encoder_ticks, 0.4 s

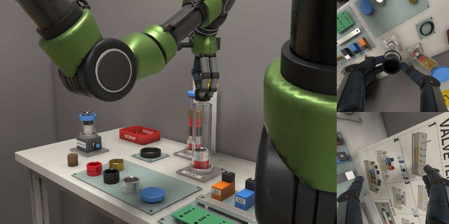R joints -12 12 108 14 -110 26, 618 -93 172, 72 10 -69, 69 -28 67, 126, tips 0 -75 146, 12 74 147, -12 74 147. L joints -11 32 90 -35 -98 -132, 660 177 220, 0 0 -100, 64 77 0, 30, tips 0 23 144, 12 -25 146, -12 -25 146. Torso joints 675. Camera -72 -238 335, 80 57 -20, 58 -81 0
1916,2189,3277,2208,792,2341,126,0,-75,146,12,74,147,-12,74,147,1928,2410,3076,1653,933,548,30,0,23,144,12,-25,146,-12,-25,146,675

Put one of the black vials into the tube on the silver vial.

1917,2189,3277,2208,792,2341,126,0,-75,146,12,74,147,-12,74,147,1929,2397,3066,1655,953,562,16,0,4,137,12,-7,140,-12,-8,140,675
